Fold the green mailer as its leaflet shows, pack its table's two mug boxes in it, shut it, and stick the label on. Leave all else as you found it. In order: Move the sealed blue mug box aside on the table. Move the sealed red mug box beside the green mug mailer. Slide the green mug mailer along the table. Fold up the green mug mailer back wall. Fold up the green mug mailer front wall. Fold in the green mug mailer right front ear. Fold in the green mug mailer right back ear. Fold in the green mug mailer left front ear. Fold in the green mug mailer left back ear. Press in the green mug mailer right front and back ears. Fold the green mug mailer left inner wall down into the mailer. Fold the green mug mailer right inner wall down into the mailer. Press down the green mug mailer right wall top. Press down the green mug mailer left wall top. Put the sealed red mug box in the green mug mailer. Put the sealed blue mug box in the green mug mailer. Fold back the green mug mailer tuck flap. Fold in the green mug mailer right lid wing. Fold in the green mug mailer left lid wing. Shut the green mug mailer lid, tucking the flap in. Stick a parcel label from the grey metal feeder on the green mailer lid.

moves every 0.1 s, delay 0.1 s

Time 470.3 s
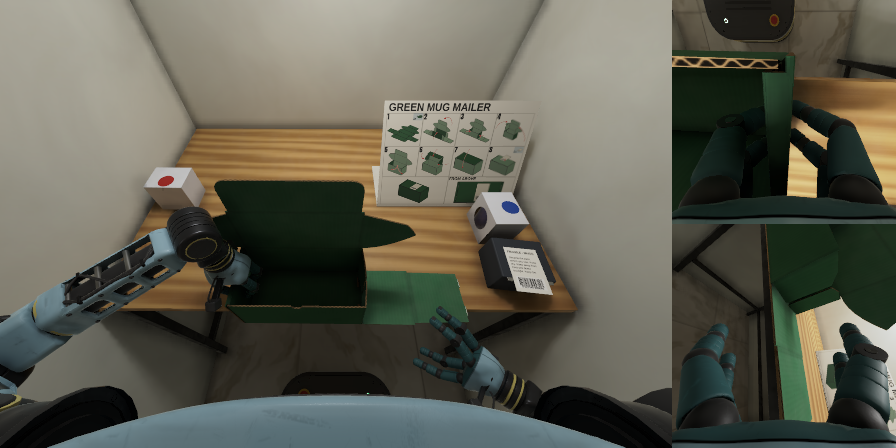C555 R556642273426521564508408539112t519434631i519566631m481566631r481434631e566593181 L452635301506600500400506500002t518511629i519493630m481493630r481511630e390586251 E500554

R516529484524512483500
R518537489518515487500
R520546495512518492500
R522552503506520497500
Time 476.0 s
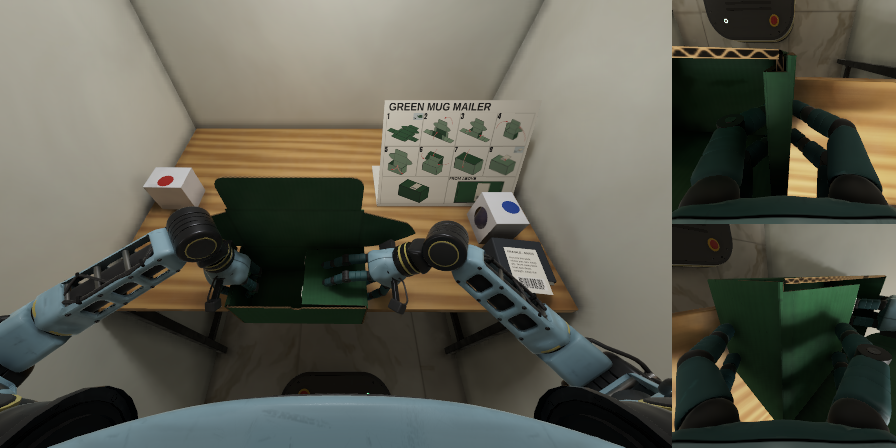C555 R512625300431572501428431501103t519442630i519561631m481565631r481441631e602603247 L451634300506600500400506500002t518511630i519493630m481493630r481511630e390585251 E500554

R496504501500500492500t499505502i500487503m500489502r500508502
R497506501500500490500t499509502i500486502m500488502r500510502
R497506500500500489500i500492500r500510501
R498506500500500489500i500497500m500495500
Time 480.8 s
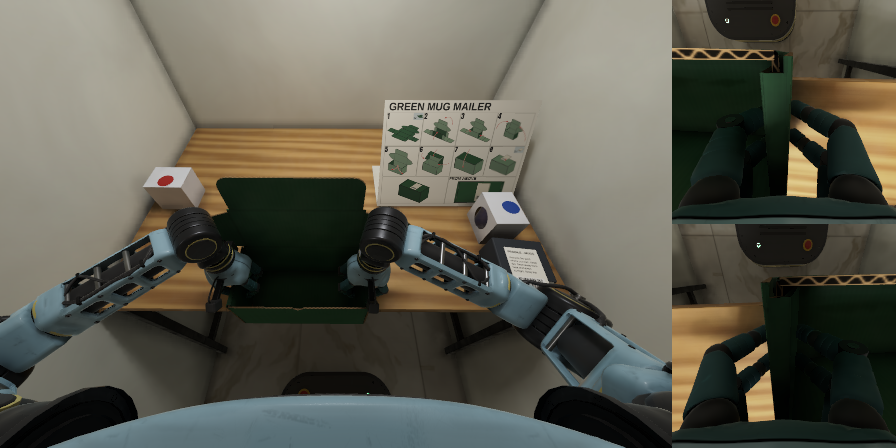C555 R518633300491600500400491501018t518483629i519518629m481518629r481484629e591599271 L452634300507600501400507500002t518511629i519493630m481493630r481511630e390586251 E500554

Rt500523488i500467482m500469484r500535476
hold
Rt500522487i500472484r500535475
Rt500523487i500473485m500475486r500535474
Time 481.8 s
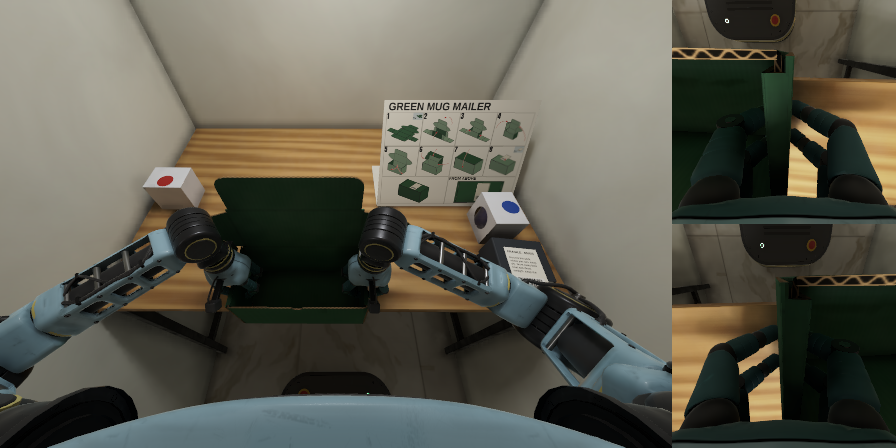C555 R519634300493600500400493500002t519490627i519508627m481509627r481490628e590598272 L452634300507600500400507500002t519511629i519493630m481493630r481511630e390585251 E500554

R515499513 L517499513
R523499520 L525499520
R527499523 L529499523
R528499523 L530500524
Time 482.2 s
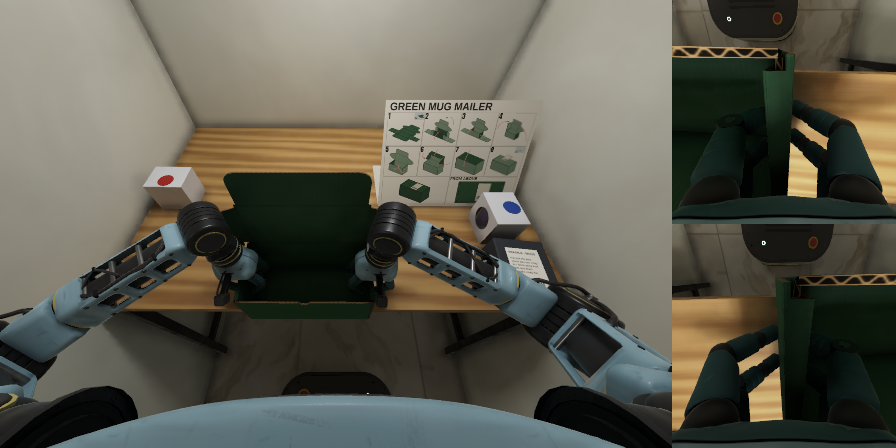C555 R525633304493600500400493501002t519490627i519509627m481509627r481490628e596596270 L458634304507600500400507500002t519511629i519493630m481493630r481511630e397591257 E500554

R528499523 L530500524
R527500524i500470479r500537469 L529500523
R527500524 L529500524
R521500518501500500500 L523500518
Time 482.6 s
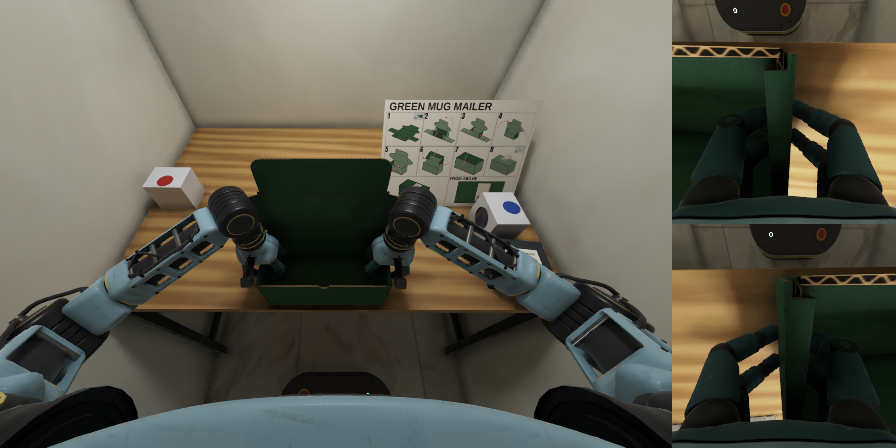C555 R533633311492600500400492501003t519490627i519509627m481509627r481490628e600593270 L466634312507600500400507500002t519511629i519493630m481493630r481511630e405594264 E500554

R512500510 L514500510
hold
hold
R498499499
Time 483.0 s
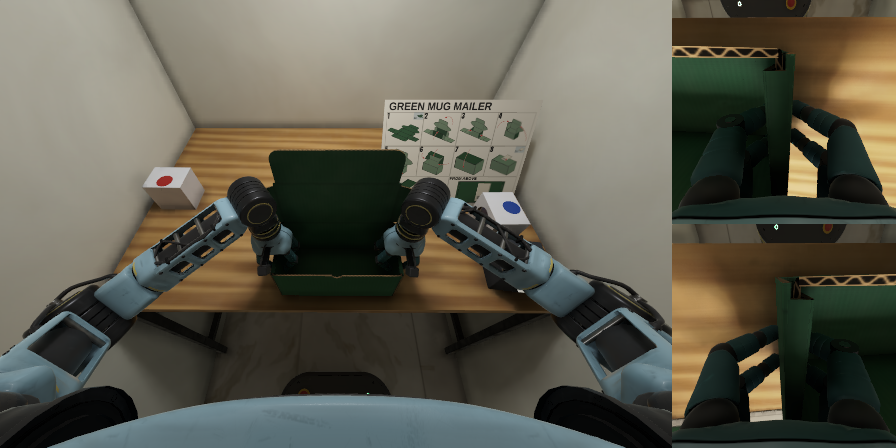C555 R538634316492600500400492501002t519490627i519509627m481509627r481490628e602591269 L471634316507600500400507500002t519511629i519493630m481493630r481511630e410595269 E500554

hold
B505500500
B517500500
B530500500
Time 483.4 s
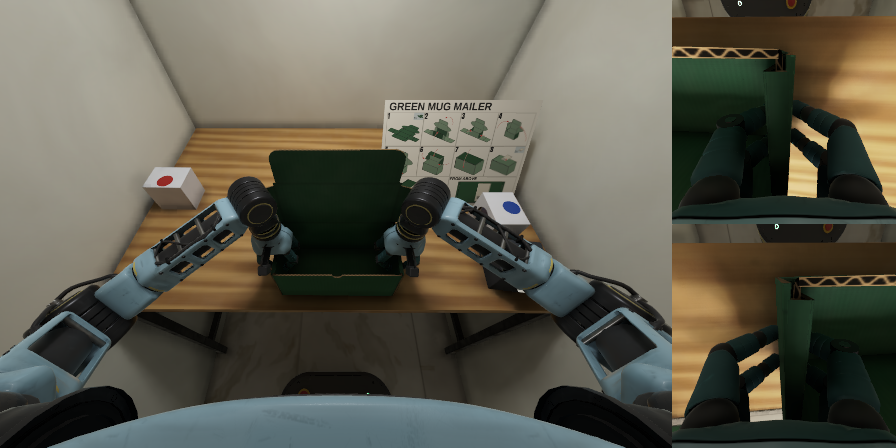C555 R538633316493600501400493501002t519490627i519509627m481509627r481490628e602591270 L472634317507600500400507500002t519511629i519493630m481493630r481511630e410595269 E500554

B540500500
B542500500
B538500500
B527500500
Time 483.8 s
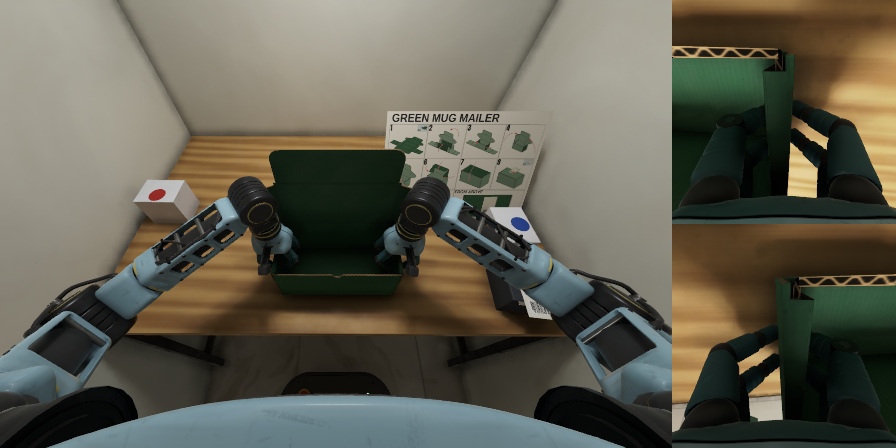C555 R538634316493600500400493501002t519490627i519509627m481509627r481490628e602591269 L472634317507600500400507500002t519511629i519493630m481493630r481511630e410595268 E500554

B512500500
Rt500524485i500470480r500537468
hold
hold
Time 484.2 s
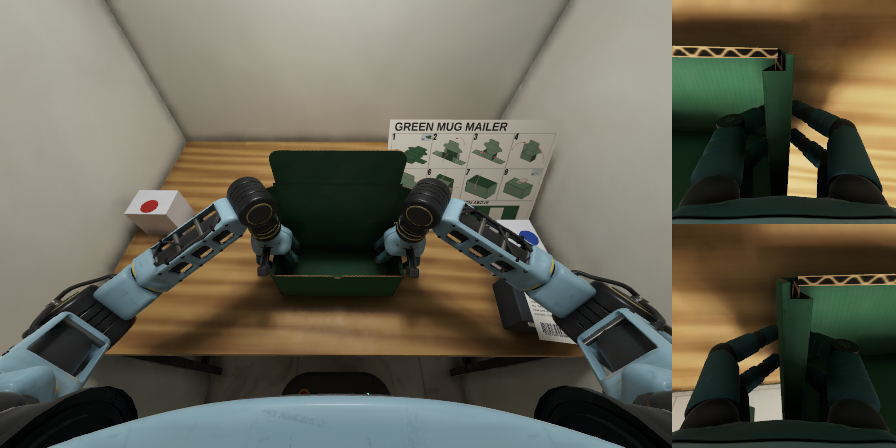C555 R538633315492600501400492501002t518490627i519509627m481509627r481490628e602591269 L472634316507600500400507500002t519511629i519493630m481493630r481511630e410595268 E500554

hold
hold
hold
hold
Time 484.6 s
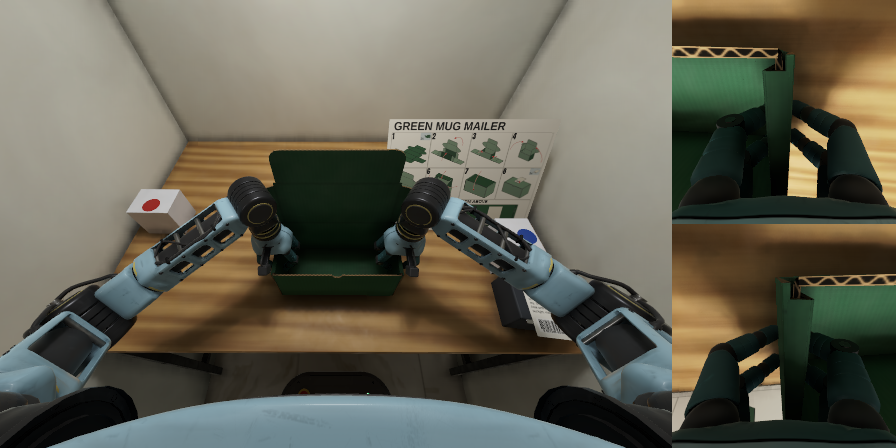C555 R538634316493600500400493501002t518490627i519509627m481509627r481490628e602591269 L472634316507600500400507500002t519511629i519493630m481493630r481511630e410595268 E500554

R498501498500500497500
R498503499500500494500t500520489i500477487m500479489r500532475
R498504499500499492500t500515493i500485493m500487495r500526483
R498505499500499491500t500509496i500493498m500496499r500519489
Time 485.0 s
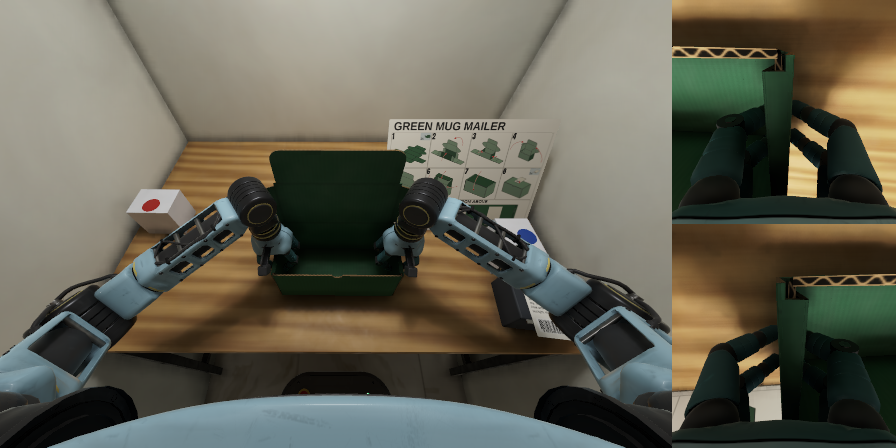C555 R538634316495600500400495501003t518490627i519509627m481509627r481490628e601591270 L471634317507600500400507500002t519511629i519493630m481493630r481511630e410595269 E500554

R498507499t500507498i500497500m500500501r500515492
R499511499t500505499i500499501m500502501r500512494
R498513499t500503499i500500501m500502501r500508496
R498515499t500501500i500499500r500505498
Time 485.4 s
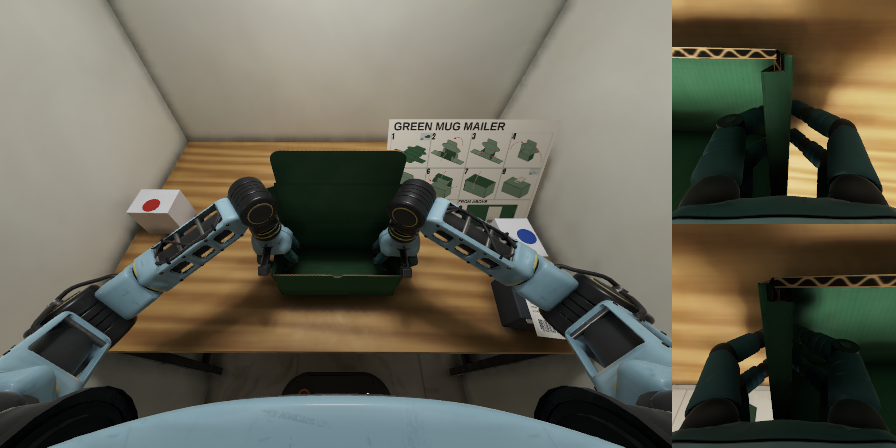C555 R539636316503600500400503501005t518491627i519512629m481513629r481491626e599592273 L471634317507600500400507500002t519511629i519493630m481493630r481511630e410595269 E500554

R497514499i500499499r500503499
R497512498t500500501m500501500r500502500
R498512498t500498501i500498498m500499499r500500501
Ri500499499m500500499r500500501
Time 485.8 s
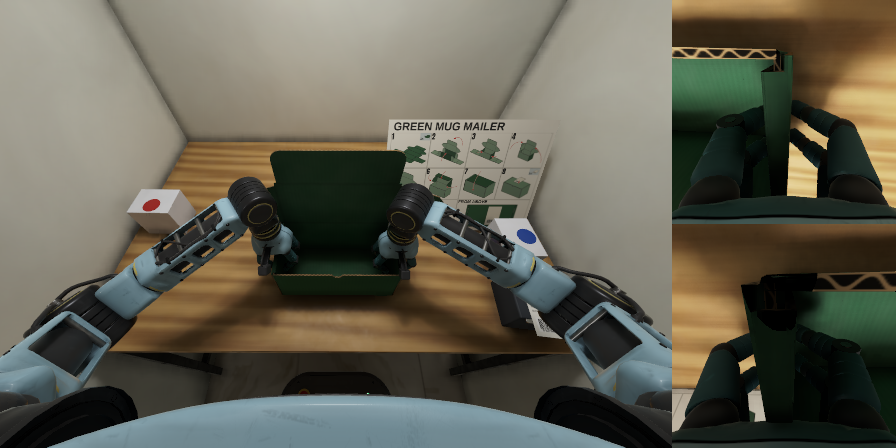C555 R539638317503600501400503501007t518489628i519512629m481514629r481489627e599592272 L472634317507600500400507500002t519511629i519493630m481493630r481511630e410595269 E500554

Rt500502500i500497499m500498499r500503500
hold
Rt500502500i500498500m500499500r500504500
Rr500502500
Rt500501500i500499500r500501500
Rt500499500i500501500m500502500r500499500
Rt500496500i500504500m500504500r500497500
Rt500494500i500506500m500506501r500495500
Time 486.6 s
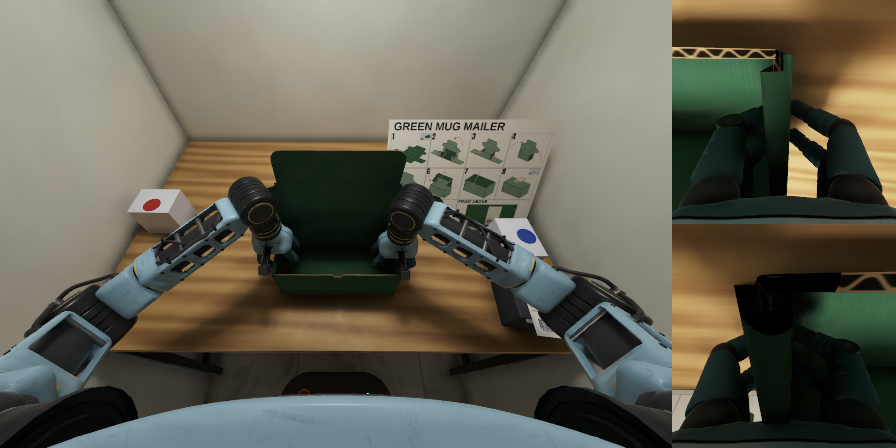C555 R539638317502600501400502500009t518487629i519512629m481513628r481487629e599592273 L472634317507600500400507500002t519511629i519493631m481493630r481511630e411595270 E500554

Rt500484501i500514502m500513502r500484501
Ri500514502m500513502
Ri500512502m500511502r500488501
Rm500507501r500494501
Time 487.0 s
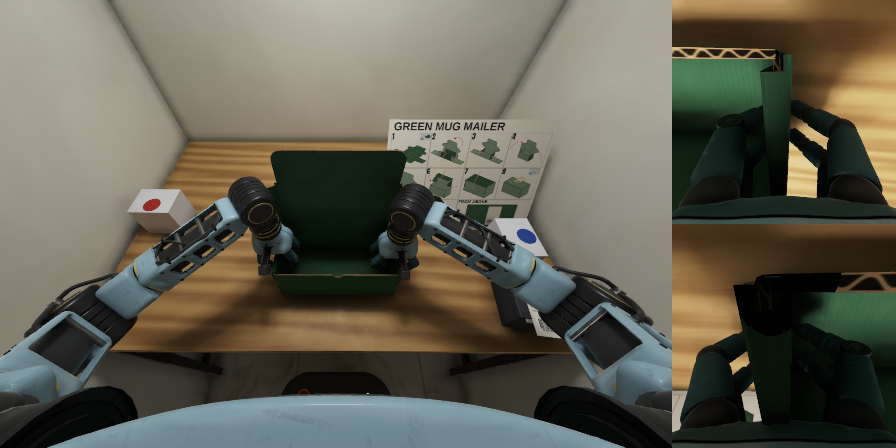C555 R538638317502600501400502500035t518473630i519524630m481525630r481475630e599592272 L472634317507600500400507500002t519511629i519493631m481493630r481511630e411595270 E500554

Rt500498501r500497501
R500508498i500502500
R500496499499500500500
R500481499499500502500
R500467499500500502500i500501500
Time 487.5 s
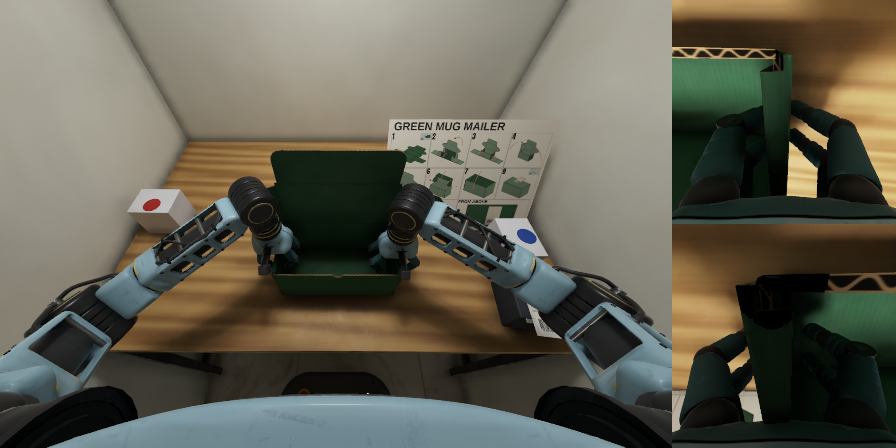C555 R538637317502600500400502500043t518470631i519529631m481529631r481470631e599592272 L472634317507600500400507500002t519511629i519493631m481493630r481511630e411595269 E500554

R500457499e507480513
R500456498e509472518
R501456499500500500500e510466520
R504458499e512464517
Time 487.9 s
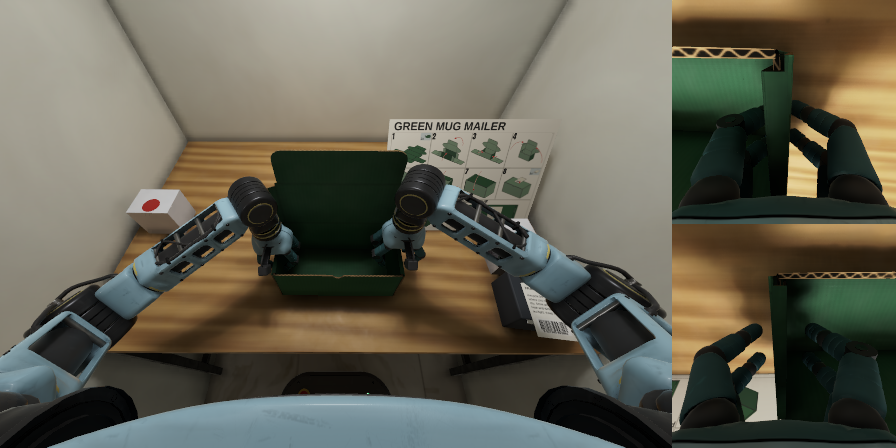C555 R538625316500600501400500500043t518470631i519530631m481529631r481470631e601587275 L472634316507600500400507500002t519511629i519493631m481493630r481511630e410595269 E500554

R507462499e513465513
R507474499e510475507
Re505487503
hold
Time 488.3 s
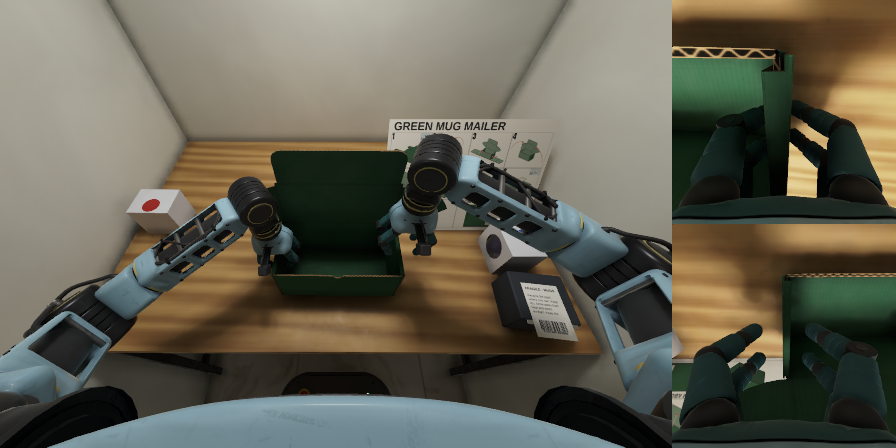C555 R540611316500600500400500500043t518470631i519530631m481529631r481470631e605574280 L472634316507600500400507500002t519511629i519493631m481493630r481511630e410595269 E500554

hold
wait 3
R500500498
hold
hold
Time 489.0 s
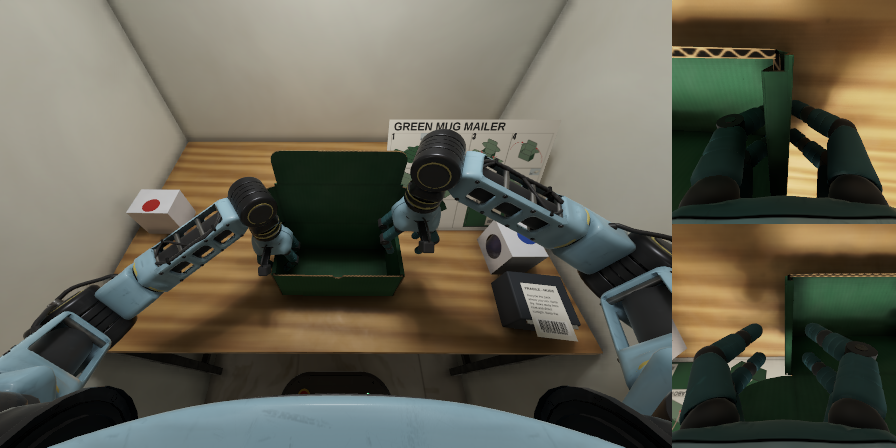C555 R540611316500600500400500500043t518470631i519530631m481529631r481470631e606574280 L472634316507600500400507500002t519511629i519493631m481493630r481511630e410595268 E500554

hold
Rt500506500i500494500m500495500r500506500
Rt500513500i500488500m500489500r500512500
Ri500488500m500489500r500512500
Rt500513500i500488500m500488500r500512500
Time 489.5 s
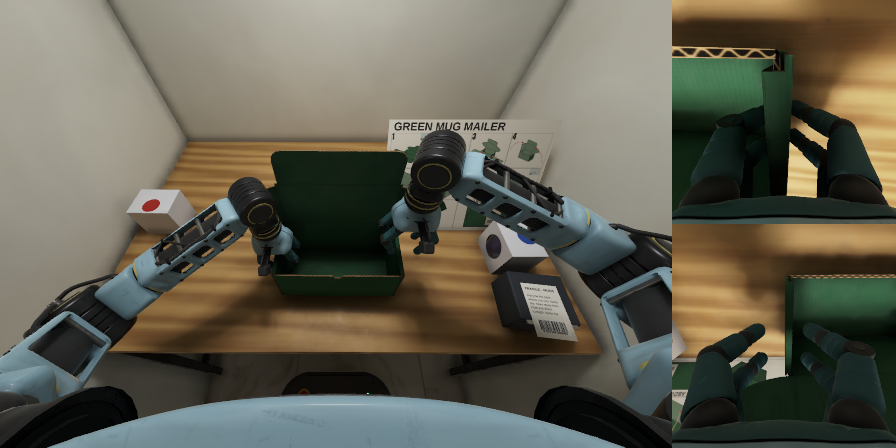C555 R540611316500600500400500500034t518475631i519526631m481526631r481475631e606574280 L472634316507600500400507500002t519511629i519493631m481493630r481511630e410595269 E500554

Rt500506500i500490500m500489500r500505500
Rt500506500i500495500m500496500r500505500
Ri500496500m500495500r500505500
Rt500507497i500492497m500493497r500509497
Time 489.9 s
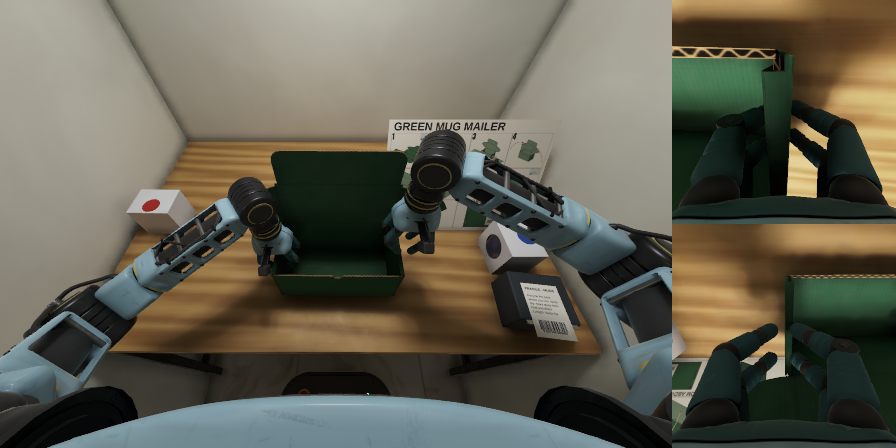C555 R540611316500600500400500500010t518487631i519513631m481513631r481485631e606574280 L472634316507600500400507500002t519511629i519493631m481493630r481511630e410595269 E500554

Rt500501500i500498500m500498500r500503500
R500502499
R501505499e502497500
R501507499e504495500
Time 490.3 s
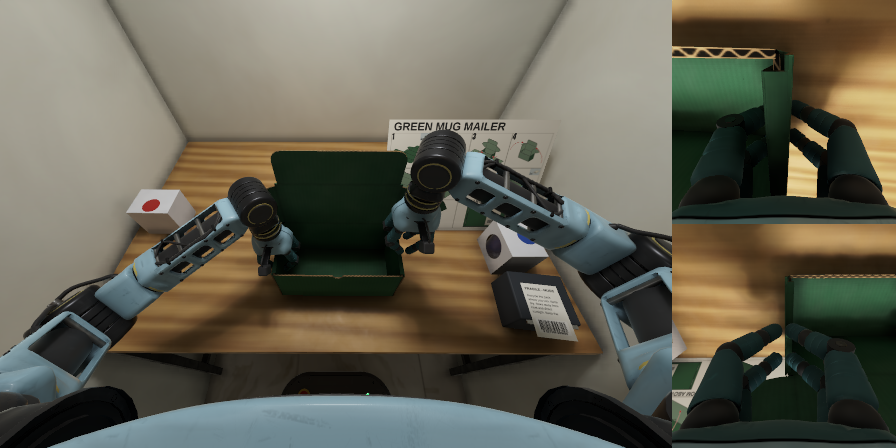C555 R540612316500600500400500500003t518490631i519510630m481510630r481490631e606574280 L472634316507600500400507500002t519511629i519493631m481493630r481511630e410595269 E500554

R500507499e504494500
R500507498
R500506499
R500506499
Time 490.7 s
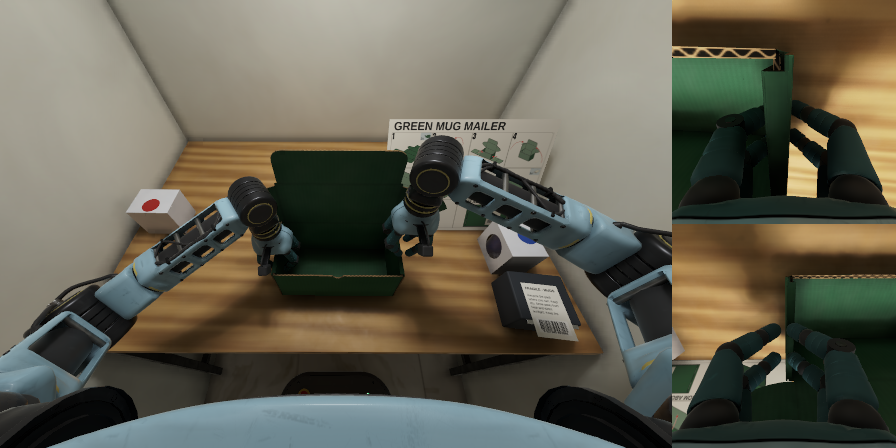C555 R541614316500600500400500500005t518489631i519511631m481511631r481489631e607573280 L472634316507600500400507500002t519511629i519493631m481493630r481511630e410595269 E500554

R500508499
R500510499
R501511499m500501501
R502511499i500503503m500502502
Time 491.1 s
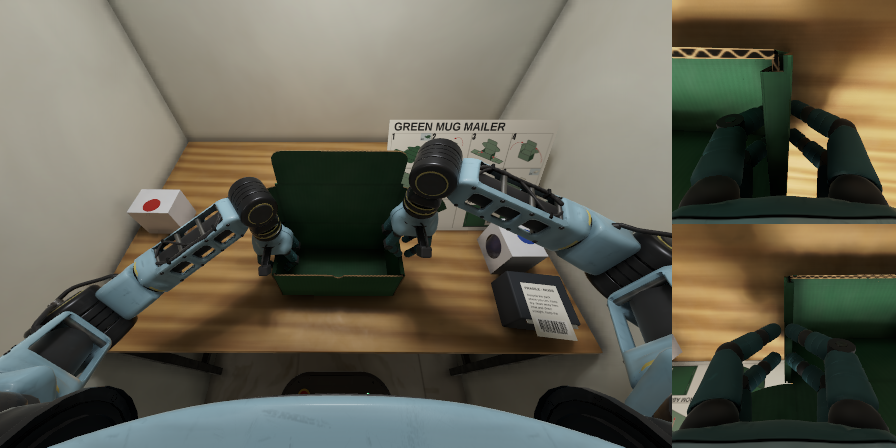C555 R540615316499600500400499500003t518489631i519508629m481509630r481489631e607573280 L472634317507600500400507500002t519511629i519493631m481493630r481511630e411595269 E500554

Ri500504503
Ri500505504m500504503
Ri500506504m500505503
Ri500507505
Ri500508505m500506504
Rm500507504
Ri500509505
R503506499m500507504
R502502499i500510505m500508504
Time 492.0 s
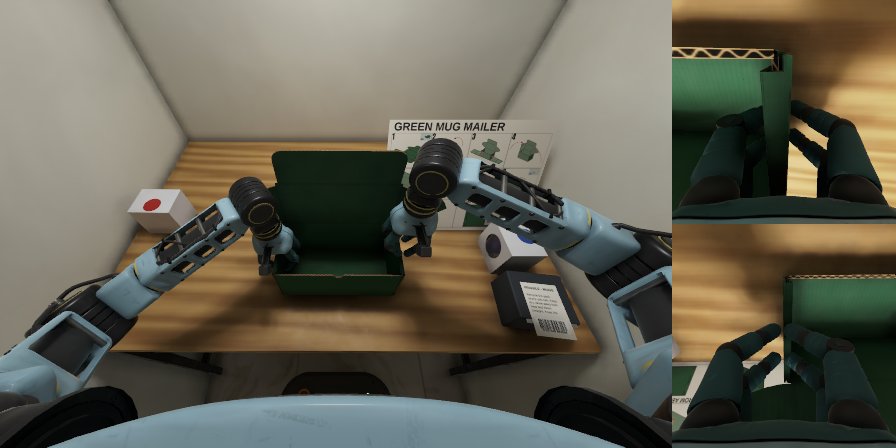C555 R540615317499600500400499500003t518489631i519508630m481509630r481489631e607573281 L472634317507600500400507500002t519511629i519493631m481493630r481511630e411595270 E500554

R502501499
Ri500509504
R500503499m500506502
Rm500505501
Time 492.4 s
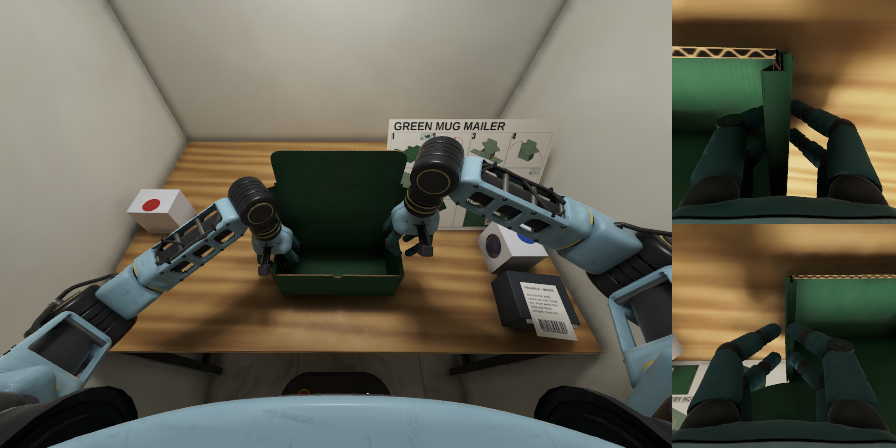C555 R541614316499600500400499500006t518489631i519512632m481512633r481489631e607573280 L472634317507600500400507500002t519511629i519493631m481493630r481511630e410595269 E500554

Ri500507502
Lt500473483i500541465m500538467r500459468
Rm500502500 L500501500500501503500t500478488i500536474m500533476r500465477
Ri500507502m500497499 L500502500501501506500t500483492i500529482m500526484r500472484
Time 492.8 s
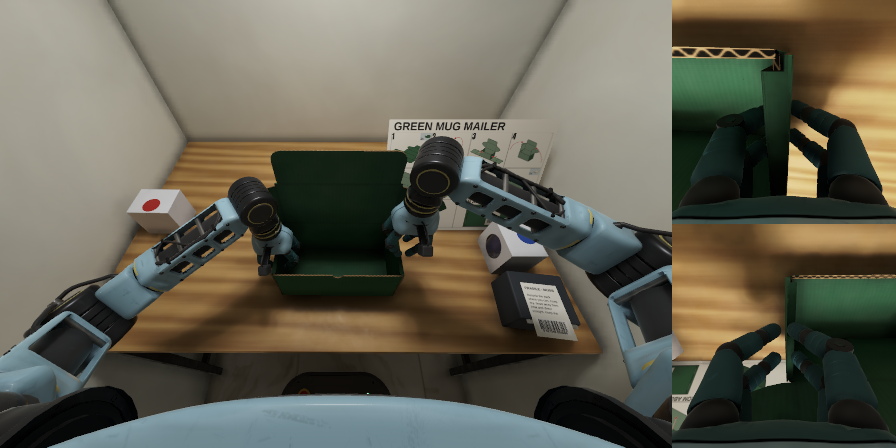C555 R541614316500600500400500500006t518489631i519511632m481516633r481489631e607573280 L472634317507600500400507500002t519511629i519493631m481492630r481511630e410595269 E500554

Ri500507501m500495498 L500504500501501508500t500488495i500523487m500520489r500478489
L500506500500500508500t500490497i500520490m500516492r500482492
Rm500496498 L499509500t500492497i500517492m500513493r500484493
L499512500t500493497i500515493m500511494r500486494
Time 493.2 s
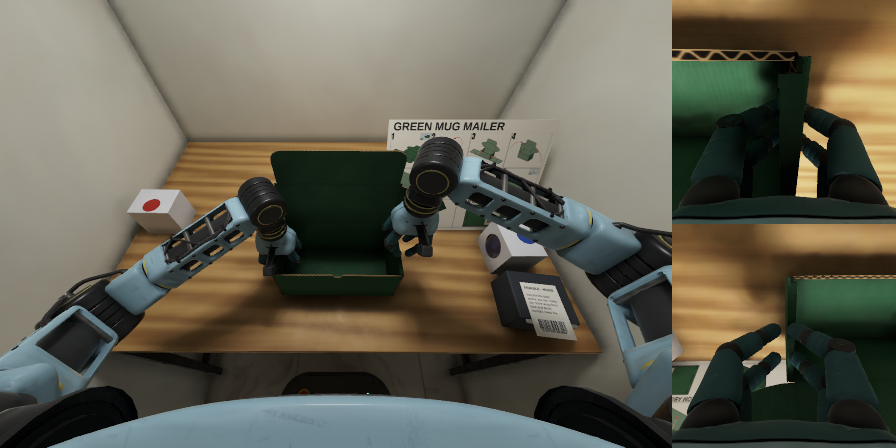C555 R541614316500600500400500500007t518489631i519512631m481513632r481489631e606573280 L472634317498600501400498501004t519512630i519492631m481492630r481512631e413595272 E500554

Ri500505502m500497499 L498515500t500493498i500513495m500510496r500487495
L498518500t500494498i500512495m500509496r500488495
L498520500i500511496m500508497r500488496
Ri500504502m500498500 L499517499t500495498m500508497r500489496
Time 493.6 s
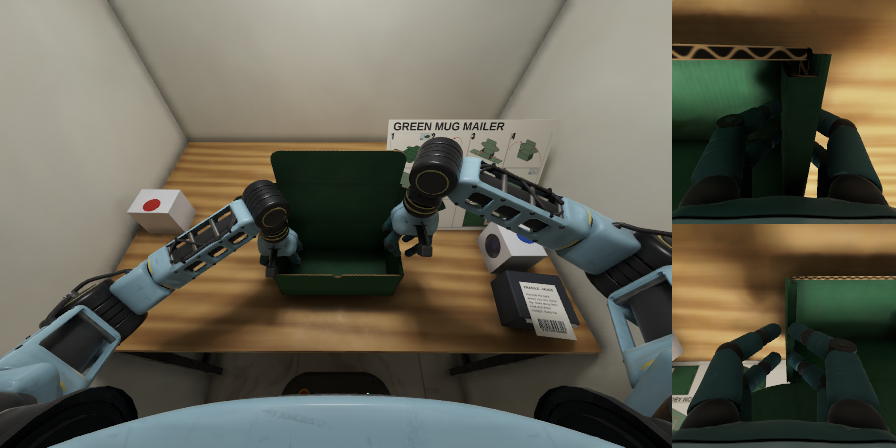C555 R541614316500600500400500500007t518489631i519512631m481511631r481489631e607573281 L472637317497600501400497500004t519512630i519492631m481492630r481512631e413595272 E500554

L499514499m500507497
Lt500495499i500510496r500490497
hold
Ri500504502m500499500 Lt500495499
